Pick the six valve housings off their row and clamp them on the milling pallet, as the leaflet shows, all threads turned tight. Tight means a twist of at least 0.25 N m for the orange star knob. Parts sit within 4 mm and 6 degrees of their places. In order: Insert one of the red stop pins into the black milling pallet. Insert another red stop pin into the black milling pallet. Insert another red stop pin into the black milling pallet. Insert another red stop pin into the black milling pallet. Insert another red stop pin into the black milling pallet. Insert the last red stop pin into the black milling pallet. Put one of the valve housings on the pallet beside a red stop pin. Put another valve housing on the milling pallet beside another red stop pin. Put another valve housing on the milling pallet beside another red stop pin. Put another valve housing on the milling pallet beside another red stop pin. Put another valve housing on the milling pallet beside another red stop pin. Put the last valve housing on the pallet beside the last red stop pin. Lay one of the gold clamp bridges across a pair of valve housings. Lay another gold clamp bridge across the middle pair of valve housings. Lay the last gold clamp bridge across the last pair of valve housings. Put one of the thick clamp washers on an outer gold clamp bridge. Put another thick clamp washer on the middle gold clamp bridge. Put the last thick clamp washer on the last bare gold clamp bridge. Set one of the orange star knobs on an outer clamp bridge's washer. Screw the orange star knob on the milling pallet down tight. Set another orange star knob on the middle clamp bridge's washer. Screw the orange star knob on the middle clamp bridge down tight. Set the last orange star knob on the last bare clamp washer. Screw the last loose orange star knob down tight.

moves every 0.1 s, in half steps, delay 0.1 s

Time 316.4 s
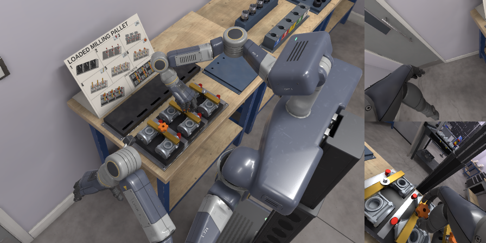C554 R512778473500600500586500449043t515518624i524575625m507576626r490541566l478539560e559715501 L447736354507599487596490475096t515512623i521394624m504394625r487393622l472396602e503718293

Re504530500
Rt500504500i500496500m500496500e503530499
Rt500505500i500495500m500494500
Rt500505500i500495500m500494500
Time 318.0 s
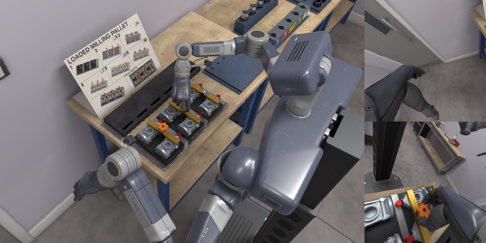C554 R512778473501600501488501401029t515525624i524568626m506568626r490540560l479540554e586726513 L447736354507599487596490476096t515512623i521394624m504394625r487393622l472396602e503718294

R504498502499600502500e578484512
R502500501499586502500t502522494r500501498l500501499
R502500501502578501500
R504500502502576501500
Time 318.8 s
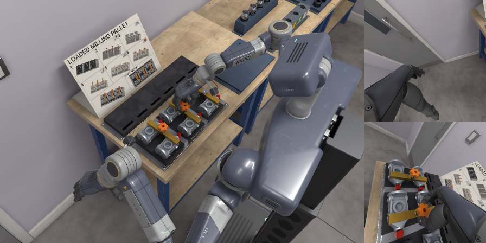C554 R512778473500600500401500485029t515525624i524568626m506568626r490543556l478541551e606718517 L447736354507599487596490476096t515512623i521394624m504394625r487393622l472396602e503719294

R502500501500584500500
R502500501500596500500
R502500501502606501500
R502500501502610501500e380532459
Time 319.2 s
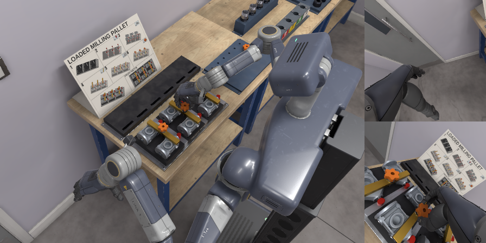C554 R512778473500600499412501547029t515524624i524568626m506568626r490543556l478541551e593724515 L447736354507599487596490476096t515512623i521394624m504394625r487393622l472396602e503719294

R502500501500612500500e381502453
R502500501501612498500e387462453
R502500501501598498500e411450459
R502498501501556498500
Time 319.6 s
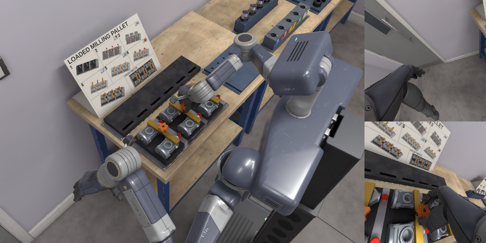C554 R512778473499600500476500597029t515524624i524568626m506568626r490543556l478541551e569725506 L447736354507599487596490476096t515512623i521394624m504394625r487393622l472396602e503718294

R504498502
hold
R504498502500500500500
hold
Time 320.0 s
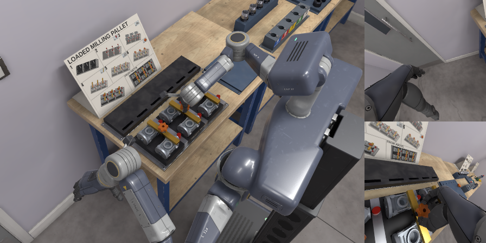C554 R512778473500600500500500600029t515524624i524568626m506568626r490543556l478541551e563722503 L447736354507599487596490476096t515512623i521394624m504394625r487393622l472396602e503718294

Rt501515497i499492498m500493498e496490498
Rt500503500i500498500m500498500
Rt500499500i500501500m500501500e497480501
Rt500498500i500503500m500502500
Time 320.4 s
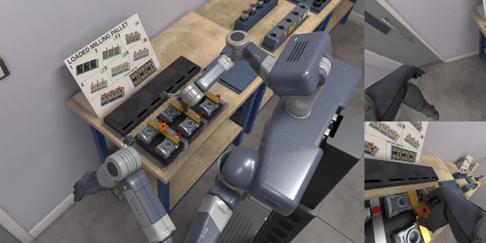C554 R512778473500600500500500600030t515523625i524568626m506568626r490543556l478541551e563720503 L447736354507599487596490476096t515512623i521394624m504394625r487393622l472396602e503719294

R503500499500486500500t500497500i500504500m500504500e501466503
R502500501500446500500t500496500i500506500m500506500r500500501l500500501e528436521
R504500502498408499500i499505499m500506499r500499502l500500503
R506500501498392499500r500498506l500499503
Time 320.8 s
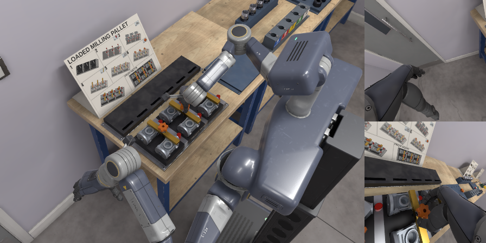C554 R512778473500600501482499598038t515520625i524573626m506573626r490543556l478541551e565712505 L447736354507599487596490476096t515512623i521394624m504394625r487393622l472396602e503718294

R504498500499390502500r500499504l501498505
R503498499499388502500m500499500l501499503e615470537
R503498499500394500500m500499500r500500502l500500503
R503498499499414502500l500500502e577466509
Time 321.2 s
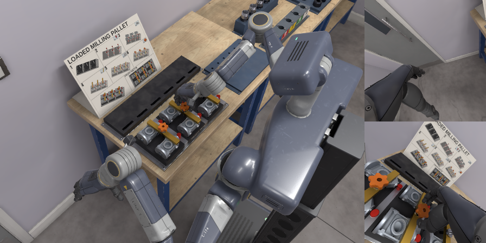C554 R512778473501600500416501554044t515518625i523576625m506576625r490541561l478540556e586705514 L447736354507599487596490475096t515512623i521394624m504394625r487393622l472396602e503718294

R502498501499430502500r500500502
R500498500497436501500r500500502l501500501
R500496500497440501500r500500502l501500501e528492501
R501496503499446502500
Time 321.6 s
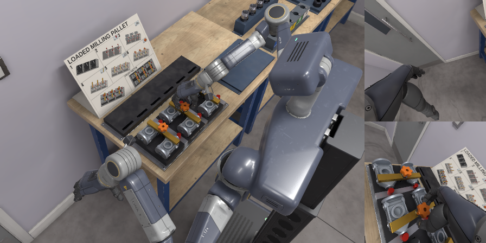C554 R513778473501600501400501499043t515517625i523576625m506576625r490541564l478540558e598697515 L447736354507599487596490475096t515512623i521394624m504394625r487393622l472396602e503719294

R501498503499446502500r500500501l500499501
R501500503499446502500r500499501e518562510
R501500498500442500500
R503498499500432500500
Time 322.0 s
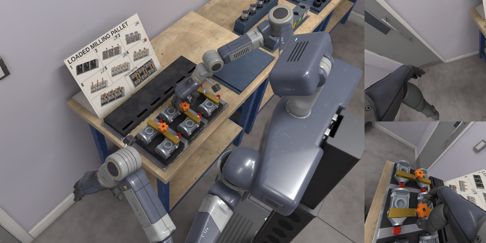C554 R512778473500600500409500459043t515517625i523576625m506576625r490541565l478539559e603703516 L447736354507599487596490476096t515512623i521394624m504394625r487393622l472396602e503719294

R503498499500424500500
R503500499500414500500
R501500498500400500500e425538487
R501500498500392500500
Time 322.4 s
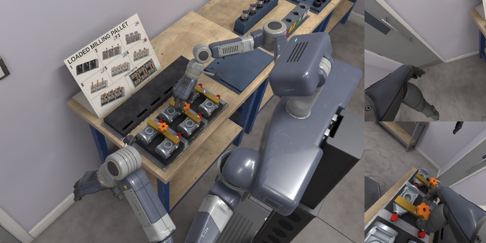C554 R512778473500600500445500417043t515517625i523576625m506576625r490540566l478539560e598719516 L447736354507599487596490475096t515512623i521394624m504394625r487393622l472396602e503719294

R503500499500388500500e395502472
R503500499502388501500
R502498501503390499500e395484457
R502500501503390499500
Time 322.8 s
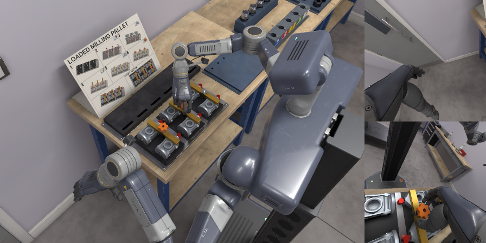C554 R512778473499600499524500403043t515517625i523576625m506576625r490540566l478539560e577721511 L447736354507599487596490476096t515512623i521394624m504394625r487393622l472396602e503718293

R502498501503390499500e409472448
R502498501503418499500e435470459
R501498503502462501500
hold
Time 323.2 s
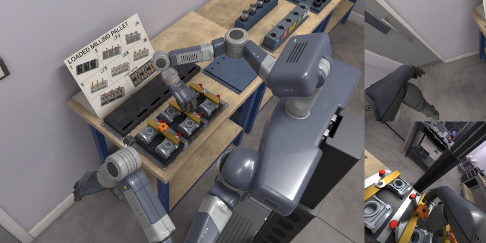C554 R512778472500600499583499445043t515517625i523576625m506576625r490540566l478539560e560716502 L447736354507599487596490475096t515512623i521394624m504394625r487393622l472396602e503719294

hold
hold
hold
R501498498502500501500
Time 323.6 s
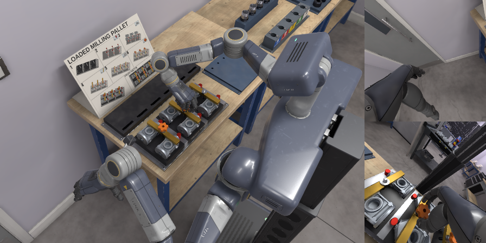C554 R512778473500600499586500448043t515517625i523576625m506576625r490540566l478539560e559716501 L447736354507599487596490475096t515512623i521394624m504394625r487393622l472396602e503719294

Re499510497
Re501524498
Rt500504499i500498500m500497500e501528498
Rt500506499i500496500m500495500
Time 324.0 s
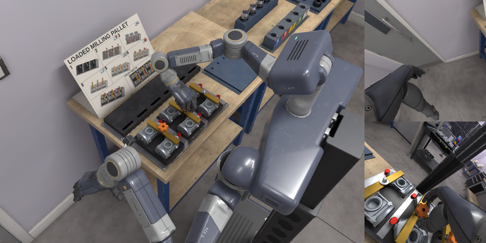C554 R512778473500600500586500448043t515517625i523576625m506576625r490540566l478539560e560718501 L447736354507599487596490476096t515512623i521394624m504394625r487393622l472396602e504718293

Rt500505500i500496500m500495500
Rt500504500i500496500m500495500e498490499
Rt500503500i500496500m500495500e498484499
Rt500499500i500496500m500499500e496482498
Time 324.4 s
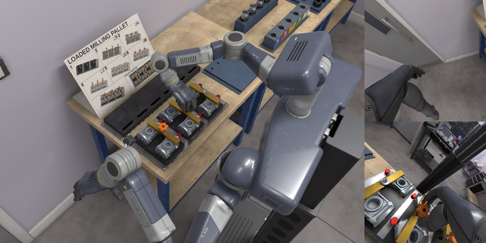C554 R512778473500600500586500448033t515523624i523572625m506570625r490540566l478539560e560719501 L447736354507599487596490476096t515512623i521394624m504394625r487393622l472396602e503718293

R504500502500502500500t501500500i500501500m500499499
R504500502500536500500t501508499i500498500m500496499r500500499l501500499e516496513
R504500502500582500500t501517496i500494498m500492497r500500497l501501497
R503500503500606500500t502523494i499490498m500489497e576516546
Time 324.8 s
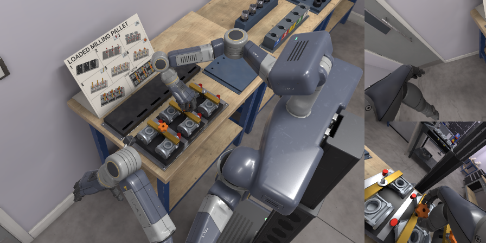C554 R512778473500600500580500439032t515523624i523571625m506569625r490540566l479539559e561717503 L447736354507599487596490476096t515512623i521394624m504394625r487393622l472396602e503718293

R506500502499610502500t503521494m499489496r500500497l501500497
R506498502499612502500t504521494i499491498m499488496r500500497l501500498
R504498500499612502500l500500498
R504500500499612502500r500500497l500500498e602506527
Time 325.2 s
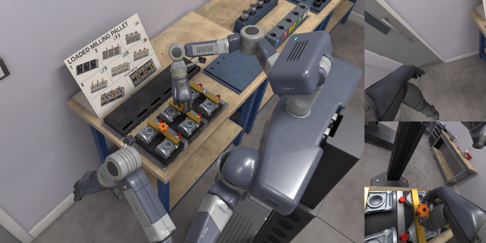C554 R512778473500600501511501401029t513525624i524569625m506569625r490540562l479539556e580721512 L447736354507599487596490476096t515512623i521394624m504394625r487393622l472396602e503718293

R504500500499612502500
R504498500499600502500r500501497l500501498e575468513
R504498500499586502500
R503500499500578500500
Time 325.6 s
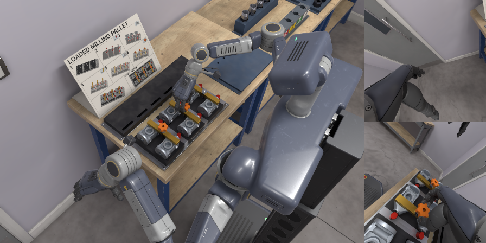C554 R512778473500600501436501423029t514525624i524569625m506568625r490540559l479540553e600718517 L447736354507599487596490476096t515512623i521394624m504394625r487393622l472396602e503719294

R503500499499570502500i498490498r500501499l500501498e513432499
R503498499499560502500e493422495
R503498499500556500500
R503500497500556500500m500489496r500501499l500501500
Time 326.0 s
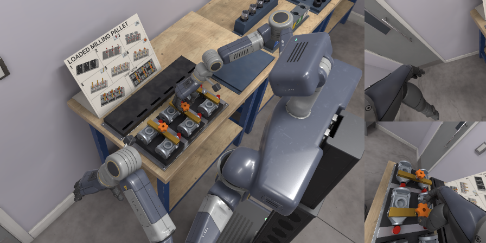C554 R512778473500600501406500465029t515525624i523570625m506568625r490541557l478541551e603704516 L447736354507599487596490475096t515512623i521394624m504394625r487393622l472396602e503719294

R503500497500560500500e479500498
R503500499500566500500
R503500499499570502500
R501500498499582502500e433538493
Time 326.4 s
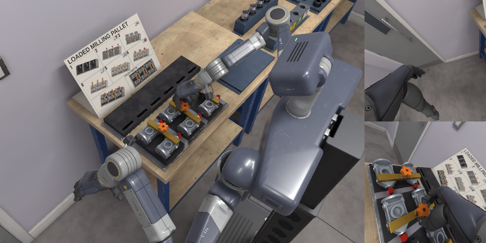C554 R512778473501600500400501510029t515525624i523569625m506568625r490542556l478542551e599702516 L447736354507599487596490475096t515512623i521394624m504394625r487393622l472396602e503719294

R501498498500600500500
R500498500500610500500e385538470
R500500500500612500500e383536458
R500500500501612498500e391526451
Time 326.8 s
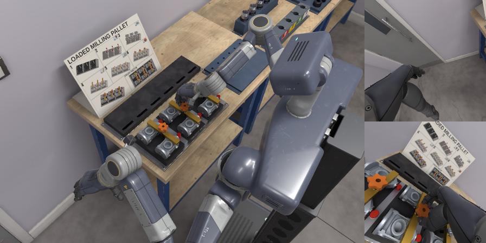C554 R513778473499600499430500572029t515524624i523569625m506568625r490542556l478542551e581710513 L447736354507599487596490476096t515512623i521394624m504394625r487393622l472396602e503718294

R503500499501610498500e400494444 Le497500503
R503498499501578498500e432478455
R500498500501534498500
R502498501
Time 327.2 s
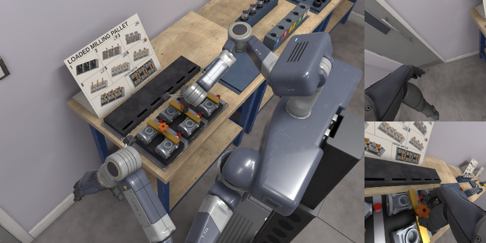C554 R512778473499600500496500600029t514524624i523568625m506568625r490542556l478542551e562711503 L447736354507599487596490476096t515512623i521394624m504394625r487393622l472396602e503719294

hold
Rt504520495i500492498m500491497r500501499
Rt501509498i500497499m500496499e495490496
Rt499500500i500501500m500501500r500499500
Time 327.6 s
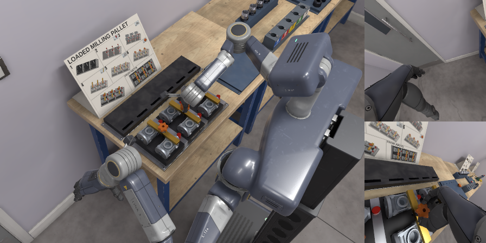C554 R512778473499600500500500600029t514524624i523568625m506568625r490542556l478542551e562711503 L447736354507599487596490475096t515512623i521394624m504394625r487393622l472396602e503719294

Rt500498500i499502500m500502500r500499501e494480493
Rt500498500i499503500m500503500
R502498501501468498500t501497500i500504500m500504500e514476508
R504500502501422498500t501495500i500505500m500505500r500499502l500499501
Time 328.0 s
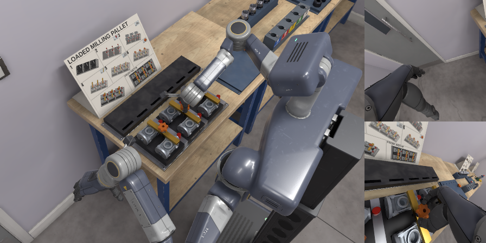C554 R512778473499600500500500600034t513521624i523571625m506570626r490542556l478542551e561707502 L447736354507599487596490476096t515512623i521394624m504394625r487393622l472396602e503719294

R506500501498396499500t501497500i501503500m500504500r500499504l501498505
R506500501498390499500i501502500l500499503
R504498500500390500500t501500500r500499506l501499505e607472540
R503498499500390500500l501499504e609466530
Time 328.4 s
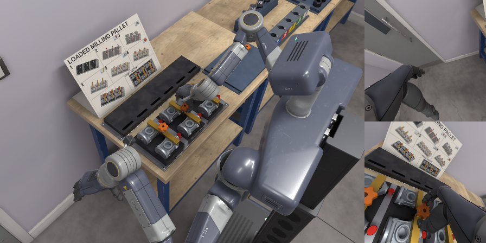C554 R512778473501600500436500577043t514518624i523575625m506575626r490541560l478540555e576701510 L447736354507599487596490476096t515512623i521394624m504394625r487393622l472396602e503719294

R503498499499404502500r500500504
R504498500497424501500e568484510
R502500501498434499500l500500501e551498509
R501498503499438502500r500500501e539512506
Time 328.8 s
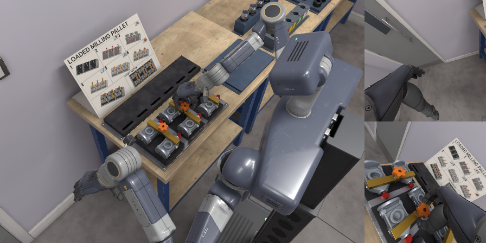C554 R513778473501600501401501517043t515518624i524576625m506575626r490540565l479539559e595695514 L447736354507599487596490476096t515512623i521394624m504394625r487393622l472396602e503719294

R501498503499442502500e528514506
R502498501499446502500
R500498500499448502500e512542507
R500500500500444500500e519584512
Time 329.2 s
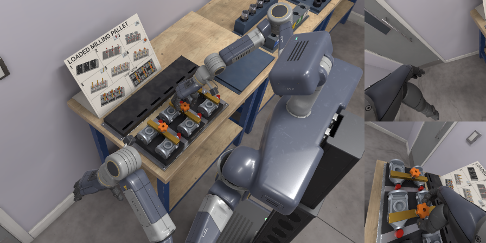C554 R512778473500600501404500473043t515518624i524576625m506575626r490540566l479539559e601697515 L447736354507599487596490476096t515512623i521394624m504394625r487393622l472396602e503718294

R502500501500434500500e505602509
R504498500500422500500
R503498499500412500500
R503500499500402500500e429542489
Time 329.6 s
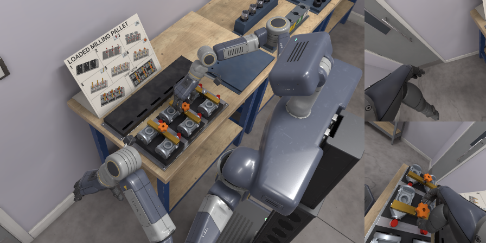C554 R512778473500600501427500431043t515518624i524576625m506575626r490540566l479539559e602716517 L447736354507599487596490475096t515512623i521394624m504394625r487393622l472396602e503719294

R501500498500394500500
R501500498500390500500e397504475
R503500499503388499500
R502498501503388499500e392484458
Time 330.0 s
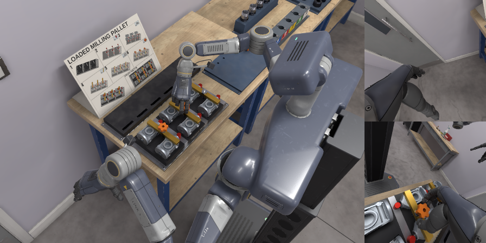C554 R512778473500600499496499400043t515518624i524576625m506575626r490540566l479539559e585722513 L447736354507599487596490476096t515512623i521394624m504394625r487393622l472396602e503719294

R502500501503388499500
R502500501503390499500e411474448
R502498501503406499500e430458455
R502498501502448501500
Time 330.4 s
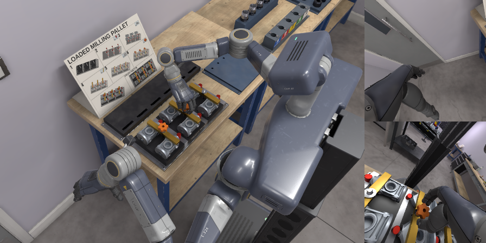C554 R512778473500600499572499430043t515518624i524576625m506575626r490540566l479539559e564719504 L447736354507599487596490476096t515512623i521394624m504394625r487393622l472396602e503718293

hold
hold
hold
hold
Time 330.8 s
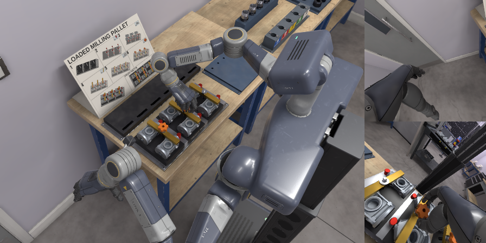C554 R512778473500600499586500448043t515518624i524576625m506575626r490540566l479539559e559715501 L447736354507599487596490476096t515512623i521394624m504394625r487393622l472396602e504718293

R502498501
Re496510498
Re503524499
Re501528498
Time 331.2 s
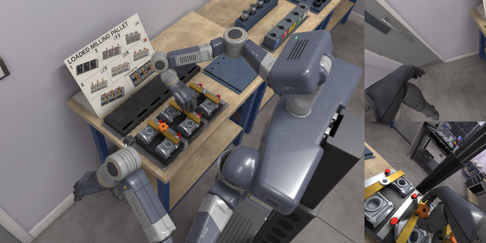C554 R512778473500600500586500448043t515518624i524576625m506575626r490540566l479539559e559716501 L447736354507599487596490476096t515512623i521394624m504394625r487393622l472396602e504718293

Rt500505500i500495500m500494500
hold
Rt500505500i500495500m500494500
Rt500504500i500495500m500494500e496490498
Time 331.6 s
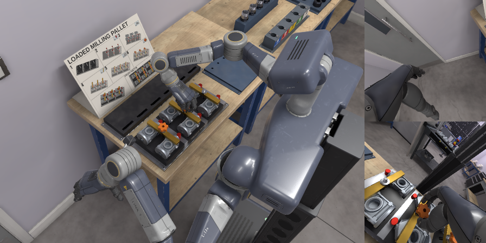C554 R512778473500600500586500448035t515521624i524572625m506571626r490540566l479539559e560719501 L447736354507599487596490476096t515512623i521394624m504394625r487393622l472396602e504718293

Rt500499500i500495500m500499499
Rt500501500i500499500m500498499e496484498
R502500501502524501500t501509498i499497499m500495498r500500499l500500499
R502500501502568501500t501518496i499493498m500491497r500500497l500500497e540504528
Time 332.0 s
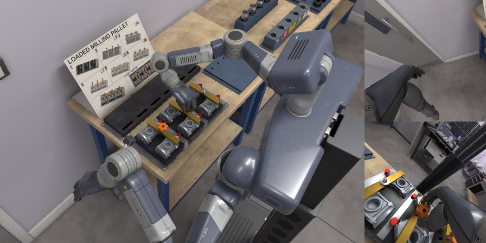C554 R512778473500600500586500448033t515521625i524569626m506569625r490540566l479539559e560717501 L447736354507599487596490476096t515512623i521394624m504394625r487393622l472396602e504718293

R504500502500600500500t502522494i499490497m500488496
R504500502497610501500r500500497l501501497
R504500502499610502500i498490497m500488496r500500497l501501498
R502500501499610502500l501501498e606516537
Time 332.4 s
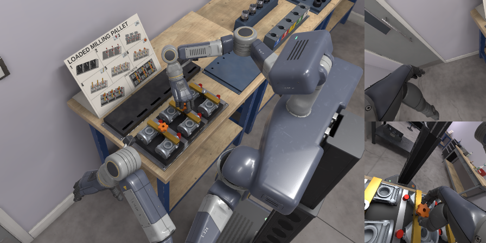C554 R512778473500600501537500407029t514524624i524568625m506569625r491540563l479540556e573720509 L447736354507599487596490476096t515512623i521394624m504394625r487393622l472396602e504718293

R502500501499612502500i498490498r499500497l500500498
R502500501499612502500e602492522
R502500501499602502500r500501497l500500498
R502500501500588500500e559460510
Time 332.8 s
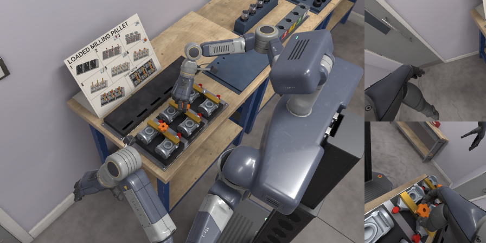C554 R512778473500600500456501410029t515524624i524568625m507568625r490540559l479540554e595721516 L447736354507599487596490476096t515512623i521394624m504394625r487393622l472396602e504718293

R502500501502580501500
R502500501502572501500t503519495i499491498m499489497r500501498l500501499
R504500502499562502500t503521494i499490497m499488496e501428498
R504500502499556502500t502518496i499492498m499490497r499501499l500501499
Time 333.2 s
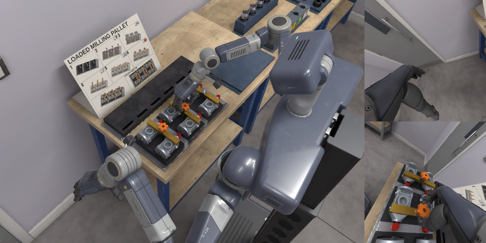C554 R512778473500600501412501452029t515524624i524568625m507568625r490541557l479541552e604710517 L447736354507599487596490476096t515512623i521394624m504394625r487393622l472396602e503718294

R504500500500556500500t501516496i499493498m500491497r499501499e479458493
R504500500498560499500t501515496m500492497
R503500499498566499500t502516496m500491497
R502500501500570500500t502518496i498491498m499489497r500501500
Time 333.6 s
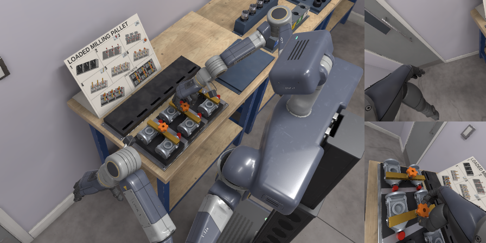C554 R512778473500600500400500493030t515524624i524568625m506569626r490542556l478542551e601702516 L447736354507599487596490476096t515512623i521394624m504394625r487393622l472396602e503718293

R502500501500582500500t503521495i498490498m499488496e441540496
R502500501500598500500t503521494
R502500501502608501500t502521494i499489497e388542471
R502500501502612501500e384540461
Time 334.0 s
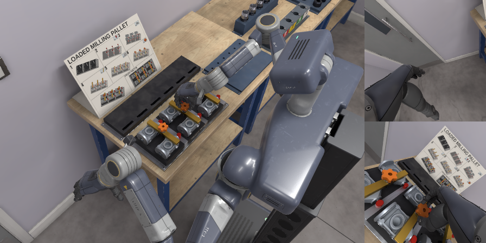C554 R512778473500600500415500552029t516524624i524569625m506568626r490543556l478542551e589711515 L447736354507599487596490476096t515512623i521394624m504394625r487393622l472396602e504718293

R502500501501612498500e387526449
R502500501499612497500e396486444
R502500501501586498500e425464457
R504498500500542500500
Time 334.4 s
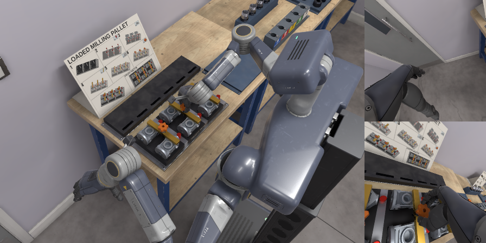C554 R512778473500600500482500598029t515524624i524567625m506568625r490543556l478542551e566714506 L447736354507599487596490476096t515512623i521394624m504394625r487393622l472396602e504718294

R504498500500512500500
Rt502518495i499493498m500490497
Rt502515497i499494499m500492498
Rt501508499i499497500m500496499e498494499
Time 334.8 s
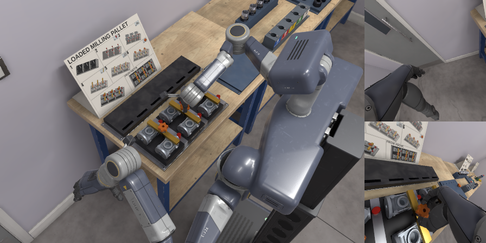C554 R512778473500600501500499600029t515524624i524568625m506568626r490543556l478542551e561712503 L447736354507599487596490476096t515512623i521394624m504394625r487393622l472396602e504718293

Rt500501500i500499500m500499500e495484496
R502500501t500499500i500501500m500501500e495482496
Rt500498499i500502499m500502499e495480496
R502500501500478500500t500497499i500504499m500504499
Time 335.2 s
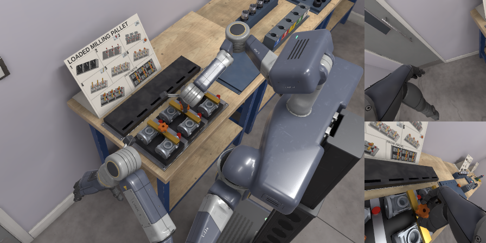C554 R512778473500600501500499600032t515522625i524569626m506569626r490543556l478542551e561709502 L447736354507599487596490476096t515512623i521394624m504394625r487393622l472396602e504718293

R502500501500438500500t500495500i500506500m500506500r500499502l500499501e536470522
R506500502498410499500t500497500m500505500r500500504l500500503
R506498501498402499500r500499505l500499503
R504498500500400500500r500499503l501498505
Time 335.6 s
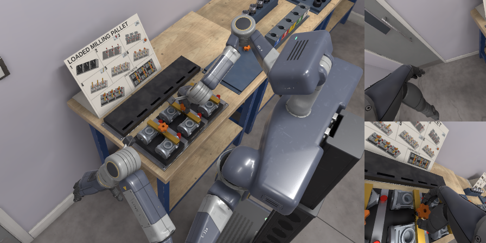C554 R512779473500600500461500592042t515518624i524575625m506575626r490542558l478541552e568703507 L447736354507599487596490476096t515512623i521394624m504394625r487393622l472396602e504718293

R502498501499400502500r500497504l501498504e598474531
R502498501499406502500l500500503
R503498499499416502500r500499503l500500502e577468514
R503498499498424499500r500500502l500500502e557470505
